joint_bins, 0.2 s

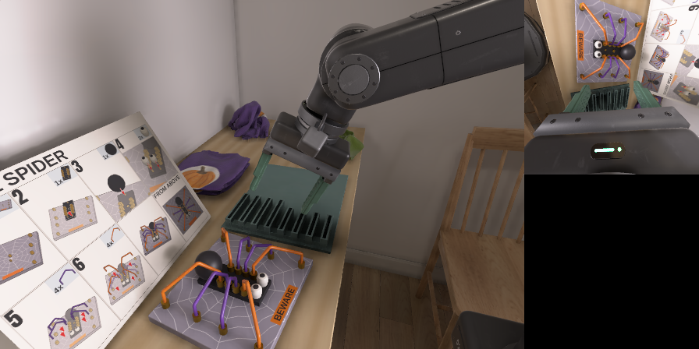R joints -4 10 99 -2 47 -92, 502 -42 198, 39 0 -92, 91 11 39, 80. Torso joints 357. Base. Camera 392 351 459, 30 -82 -48, -94 -33 -2

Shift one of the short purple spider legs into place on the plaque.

done
